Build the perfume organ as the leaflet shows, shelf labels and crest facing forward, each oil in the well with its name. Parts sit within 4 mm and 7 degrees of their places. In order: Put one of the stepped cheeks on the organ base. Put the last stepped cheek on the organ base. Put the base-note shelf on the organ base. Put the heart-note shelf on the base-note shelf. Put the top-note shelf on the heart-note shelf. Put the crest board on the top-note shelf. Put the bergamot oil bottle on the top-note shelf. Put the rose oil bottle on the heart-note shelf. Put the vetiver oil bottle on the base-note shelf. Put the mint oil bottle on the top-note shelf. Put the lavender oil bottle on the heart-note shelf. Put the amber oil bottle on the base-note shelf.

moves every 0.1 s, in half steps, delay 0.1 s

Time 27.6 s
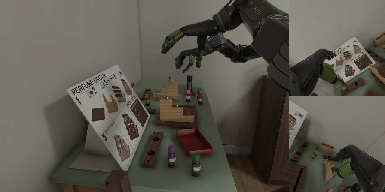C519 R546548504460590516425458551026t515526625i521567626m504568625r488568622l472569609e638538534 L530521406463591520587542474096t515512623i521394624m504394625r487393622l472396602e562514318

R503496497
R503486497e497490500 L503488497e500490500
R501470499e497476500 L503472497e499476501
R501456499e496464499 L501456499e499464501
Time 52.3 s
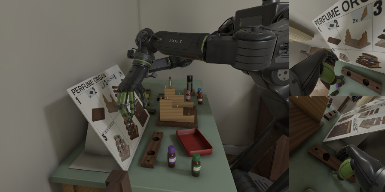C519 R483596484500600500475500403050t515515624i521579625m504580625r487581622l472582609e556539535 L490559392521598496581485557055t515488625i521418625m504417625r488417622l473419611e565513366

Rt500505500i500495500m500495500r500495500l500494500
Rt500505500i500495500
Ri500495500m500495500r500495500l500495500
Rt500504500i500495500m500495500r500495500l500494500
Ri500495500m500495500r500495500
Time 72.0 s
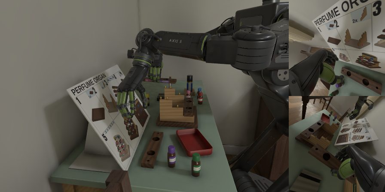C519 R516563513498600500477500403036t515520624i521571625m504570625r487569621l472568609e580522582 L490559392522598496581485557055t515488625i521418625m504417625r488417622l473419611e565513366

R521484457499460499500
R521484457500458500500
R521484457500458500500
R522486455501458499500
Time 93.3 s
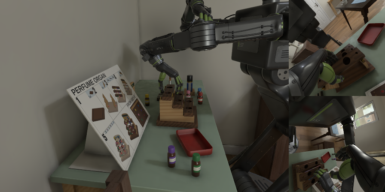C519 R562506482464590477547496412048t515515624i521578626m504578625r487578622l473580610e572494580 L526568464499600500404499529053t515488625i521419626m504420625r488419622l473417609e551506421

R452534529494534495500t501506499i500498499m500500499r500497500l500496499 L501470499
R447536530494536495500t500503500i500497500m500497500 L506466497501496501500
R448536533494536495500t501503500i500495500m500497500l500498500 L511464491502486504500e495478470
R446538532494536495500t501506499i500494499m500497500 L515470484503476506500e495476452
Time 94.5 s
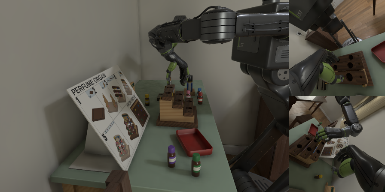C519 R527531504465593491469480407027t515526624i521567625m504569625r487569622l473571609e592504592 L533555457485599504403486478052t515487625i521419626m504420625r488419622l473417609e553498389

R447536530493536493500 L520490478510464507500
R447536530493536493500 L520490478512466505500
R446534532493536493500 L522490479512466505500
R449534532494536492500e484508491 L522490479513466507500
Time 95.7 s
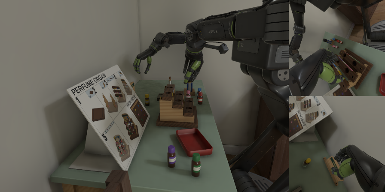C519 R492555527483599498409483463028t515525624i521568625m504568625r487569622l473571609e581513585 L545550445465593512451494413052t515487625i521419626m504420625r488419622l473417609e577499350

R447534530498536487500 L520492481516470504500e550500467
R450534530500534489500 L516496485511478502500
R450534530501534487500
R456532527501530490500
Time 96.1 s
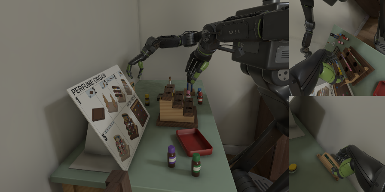C519 R481563534493600499401492489028t515525624i521568625m504568625r487569622l473571609e573516579 L549549441460590515471503404052t515487625i521419626m504420625r488419622l473417609e587499342

R470532518501520496500 L501498501500500500500
R485522511501512499500 L503498500
R497508503
hold
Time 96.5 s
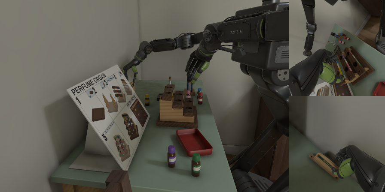C519 R473570538498600500400498506028t515525624i521568625m504568625r487569622l473571609e567519572 L549548441460590515472503404052t515487625i521419626m504420625r488419622l473417609e588499342

hold
hold
hold
hold
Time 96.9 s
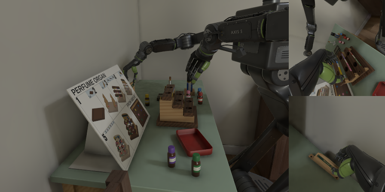C519 R473570538498600500400498506028t515525624i521568625m504568625r487569622l473571609e567519572 L549548441460590515472503404052t515487625i521419626m504420625r488419622l473417609e588499342

hold
L501500501
R501496499
R501496499
L503498500
hold
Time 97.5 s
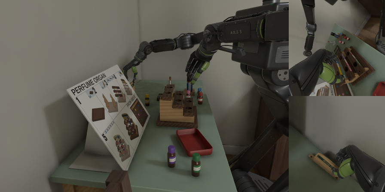C519 R473570538498600500400498506028t515525624i521568625m504568625r487569622l473571609e567519572 L549549441460590515472503404052t515487625i521419626m504420625r488419622l473417609e588499342

R503500500
R501520499
R501542499500500497500t500504500i500496500m500496500r500496500l500495500
R503554497
R501554499t499500500i500499500m500499500
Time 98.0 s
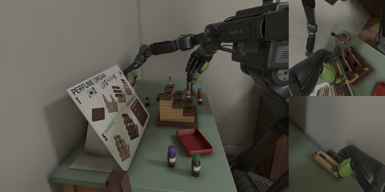C519 R473576538499600500400499506024t515527624i521566626m504566625r487567622l473569609e567521571 L549549441460590515472503404052t515487625i521419626m504420625r488419622l473417609e588499342

R501546499t500504499i500497499m500498499
R503532500t500501500i500499500m500499500e497508492
R503514500t500503500i500497500m500498500
Rt501507498i500496499m500498499
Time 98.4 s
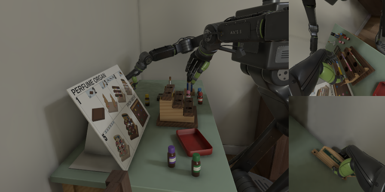C519 R473586538499600500400499506019t515530624i521563625m504564625r487565622l473566609e567525569 L549549441460590515472503404052t515487625i521419626m504420625r488419622l473417609e588499342

Rt500499500i501500500m501500500
Rt500502501i500496500m500496500r500495500l500496500
Ri500498501
Ri500496500m500496500r500495500l500496500
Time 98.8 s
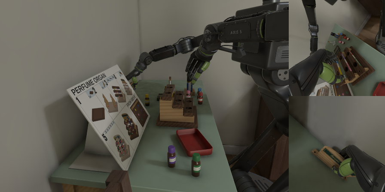C519 R473586538499600500400499506014t515532624i521560625m504561625r487562622l472564609e567525569 L549549441460590515472503404052t515487625i521419626m504420625r488419622l473417609e588499342

Rt500505500i500495500m500495500r500495500l500496500
Rt500505500i500495500r500495500l500496500
Rt500505500i500495500m500495500r500495500l500495500
Rt500500499i500500499m500495500r500495500l500495500
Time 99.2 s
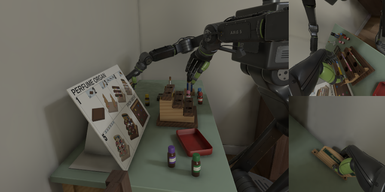C519 R473586538499600500400499506006t515535625i521557626m504556625r487556622l472559609e567524569 L549549441460590515472503404052t515487625i521419626m504420625r488419622l473417609e588499342

Rm500495500r500496500l500495500
Rt500508498i500495499m500500499r500495500l500494500
Rt500514497i500492499m500500499
R503494500t501517495i499491497m500499498
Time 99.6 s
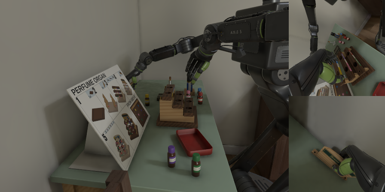C519 R473586538499600500400499506005t516535625i521556626m504554625r487551622l472552609e567524569 L549549441460590515472503404052t515487625i521419626m504420625r488419622l473417609e588499342

R503480500r501496498
R501464499
R501452499i500490496
R503452500i500489496 L503498500
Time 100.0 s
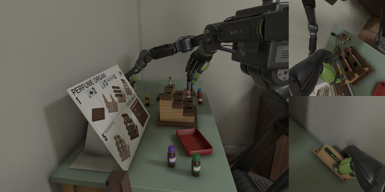C519 R473581538499600500400499506003t516537625i521557626m504554625r487550622l472551609e567523570 L549549441460590515472503404052t515487625i521419626m504420625r488419622l473417609e588499342

R501468499
R501486499
hold
hold
Rt499514495
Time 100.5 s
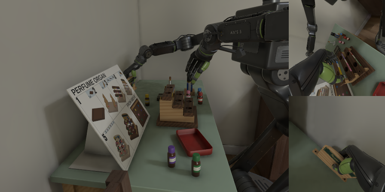C519 R473576538499600500400499506003t516537625i522556626m504554625r487550622l472551609e567521571 L549549441460590515472503404052t515487625i521419626m504420625r488419622l473417609e587499342

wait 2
R508480488t499512496i499490497r501498499
R517464475t499511497i499491497m500499500
R531458455t499510497
R543460436500498500500
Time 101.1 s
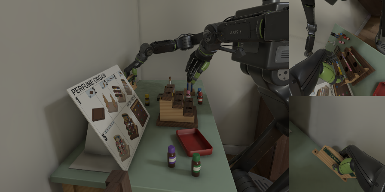C519 R475571534499600500400499506004t516536625i521556626m504554625r488550622l472551609e567520571 L549549441460590515472503404052t515487625i521419626m504420625r488419622l473417609e587499342

R551462422t499510497i499492497r500498499
R552464417500498500500e488488492
R553466416500498500500t499509497
R555466417500498500500m501500500
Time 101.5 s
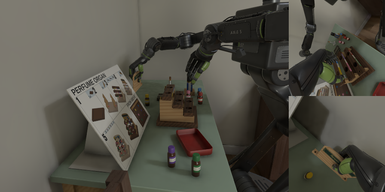C519 R486564517498600500400498505004t516536625i521556626m504554625r487550622l472551609e566518571 L549549441460590515472503404052t515487625i521419626m504420625r488419622l473417609e587499342

R556468416
R553468416500498500500
R553470416
R555468417500498500500
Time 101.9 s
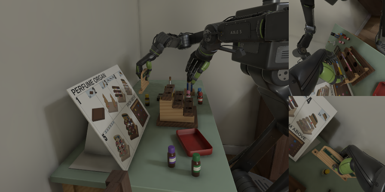C519 R497557498498600500400498504004t515536625i521555626m505554625r487550622l472551609e562518566 L549549441460590515472503404052t515487625i521419626m504420625r488419622l473417609e587499342

R556468416e467492450
R555470417501498499500e465488443
R553472421
R551474424500498500500
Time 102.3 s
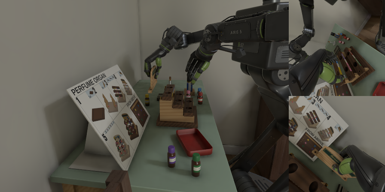C519 R509551480498600500400498503004t515536625i521555626m505554625r487550622l472551609e555517555 L549549441460590515472503404052t515487625i521419626m504420625r488419622l473417609e587499342

R544476435
R535484450m499500500
R521502471i500493498
R508516491499498499500
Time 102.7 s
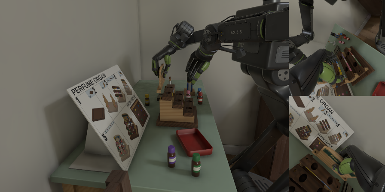C519 R517548466497600500400497502004t515536625i521555626m504554625r487550622l472551609e549516542 L549549441460590515472503404052t515487625i521419626m504420625r488419622l473417609e587499342

R503514503m500499499
hold
hold
hold
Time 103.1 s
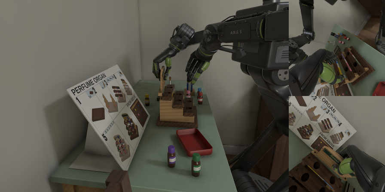C519 R518550466498600499400498501004t515536625i521555626m504554625r487550622l472551609e549518542 L549549441460590515472503404052t515487625i521419626m504420625r488419622l473417609e587499342

hold
hold
hold
R500498506
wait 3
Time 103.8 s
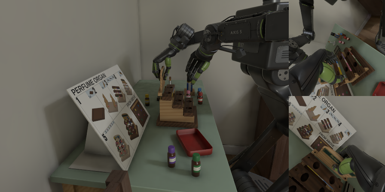C519 R517550467498600499400498501004t515536625i521555626m504554625r487550622l472551609e550518542 L549549441460590515472503404052t515487625i521419626m504420625r488419622l473417609e587499342

R504502501500506500500
R507506504497512500500
R504506504
hold
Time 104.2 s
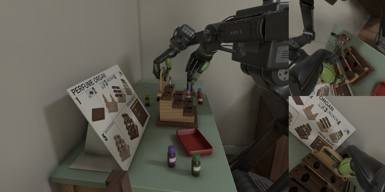C519 R518551467498600498400498506004t515536625i521555626m504554625r487550622l472551609e550519542 L549549441460590515472503404052t515487625i521419626m504420625r488419622l473417609e587499342

R503498503500502500500
hold
Rt500509498m500500501
hold
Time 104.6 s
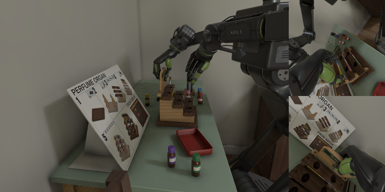C519 R518552467498600498400498507004t515536625i521555626m504554625r487550622l472551609e550519542 L549549441460590515472503404052t515487625i521419626m504420625r488419622l473417609e587499342

Rm500499500
hold
hold
R501498499499498499500
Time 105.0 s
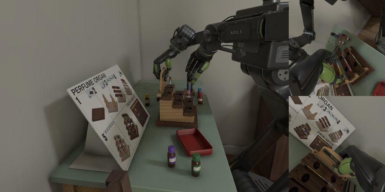C519 R518552467498600498400498507004t516536625i521555626m504554625r487550622l472551609e550519542 L549549441460590515472503404052t515487625i521419626m504420625r488419622l473417609e587499342

hold
R501502501499498499500
R501506501
R501508501
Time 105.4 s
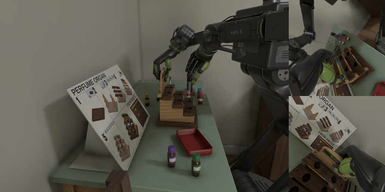C519 R518552467499600497400499506004t516536625i521555626m504554625r487550622l472551609e550519542 L549549441460590515472503404052t515487625i521419626m504420625r488419622l473417609e587499342

R501508501e500498500
R503508503
R503508503
R503510503
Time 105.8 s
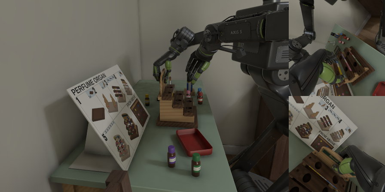C519 R518554466499600497400499506004t516535625i521555626m504554625r487550622l472551609e550520542 L549549441460590515472503404052t515487625i521419626m504420625r488419622l473417609e587498342

R503512503
hold
hold
hold
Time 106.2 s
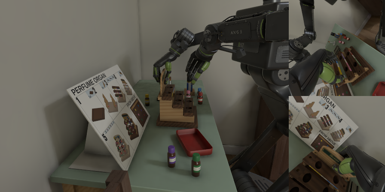C519 R518555466499600497400499506004t516535625i521555626m504554625r487550622l472551609e550520542 L549549441460590515472503404052t515487625i521419626m504420625r488419622l473417609e587499342

R503504503
Rm501500500r500499500
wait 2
R503494503
R501484501
R500476500
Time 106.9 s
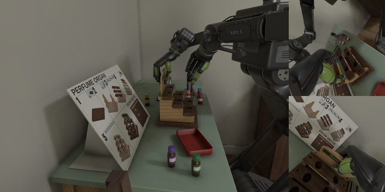C519 R518555467499600497400500506004t516535625i521555626m505554625r487551622l472551609e550520542 L549549441460590515472503404052t515487625i521419626m504420625r488419622l473417609e587499342

R501474501
R504482501
Rt501509497m499500500r501497499
R501496501
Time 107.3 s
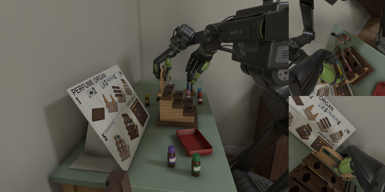C519 R518551466499600497400499506004t516535625i521555626m505554625r487551622l472551609e550519542 L549549441460590515472503404052t515487625i521419626m504420625r488419622l473417609e587498342

Rm500499499
hold
hold
R503500503494500500500
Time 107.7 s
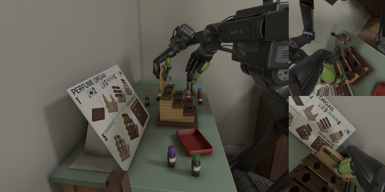C519 R518551466499600497400499506004t516535625i521555626m504554625r488550622l472551609e550518542 L549549441460590515472503404052t515487625i521419626m504420625r488419622l473417609e587498342

R503504506490502502500
R503506506489502503500
R503506506490502502500
R502504504
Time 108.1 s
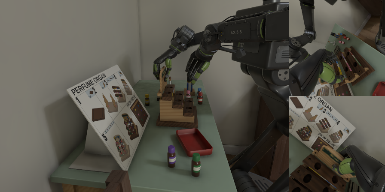C519 R518552467498600491400498507004t516535625i521555626m504554625r488550622l472551609e551520544 L549549441460590515472503404052t515487625i521419626m504420625r488419622l473417609e587498342

hold
hold
hold
hold
R503498503497498503500
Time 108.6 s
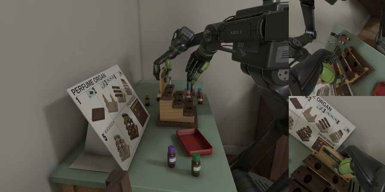C519 R518553467498599490400499507004t516535625i521555626m504554625r488550622l472551609e552521545 L549549441460590515472503404052t515487625i521419626m504420625r488419622l473417609e587498342

R506498503497496506500
hold
hold
hold
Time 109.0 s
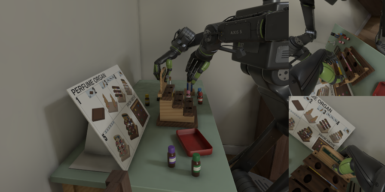C519 R518553467496599489400496505004t516535625i521555626m504554624r488550622l472551609e552522547 L549549441460590515472503404052t515487625i521419626m504420625r488419622l473417609e587498342

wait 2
R500498503499498501500
R500498503497498503500
Rt499509497r500499499
hold
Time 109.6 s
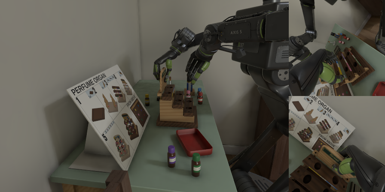C519 R518553467495599488400495505004t516535625i522555626m504554624r488550622l472551609e553522547 L549549441460590515472503404052t515487625i521419626m504420625r488419622l473417609e587498342

R501498501
hold
hold
R503498500
R503498500503500500500
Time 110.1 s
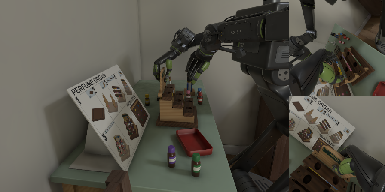C519 R518553467495599487400495505004t516535625i521555626m504554625r487550622l472551609e553522547 L549549441460590515472503404052t515487625i521419626m504420625r488419622l473417609e587498342

R503502500
R501506499
R503508500
R501508501
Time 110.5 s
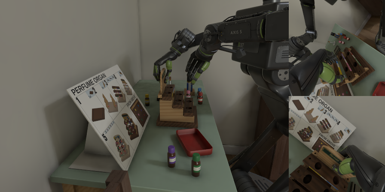C519 R518554467495599489400495505004t516535625i521555626m504554625r487550622l472551609e552522547 L549549441460590515472503404052t515487625i521419626m504420625r488419622l473417609e587498342

R501508501
R503508503
R503508503
R501506501
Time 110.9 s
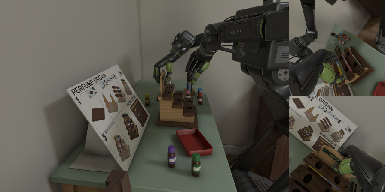C519 R518557467495599489400495504004t516535625i521555626m504554625r487550622l472551609e553524547 L549549441460590515472503404052t515487625i521419626m504420625r488419622l473417609e587498342

R501504501
hold
hold
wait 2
Rt500504499i499497499r500499500
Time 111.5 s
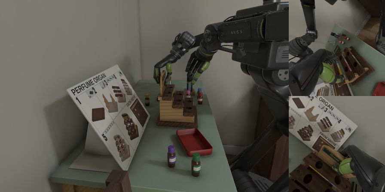C519 R518557467495599489400495504004t516535625i521555626m504554624r487550622l472551609e553524547 L549549441460590515472503404052t515487625i521419626m504420625r488419622l473417609e587499342

Rt500501500i500499500r500500501
Rt500498500i500502500m500502500r500502500l500502500
Rt500496500i500504500m500505500r500504500l500505500
Rt500490499i500513499m500511500r500519501l500513500
Ri500511499r500514500l500515500
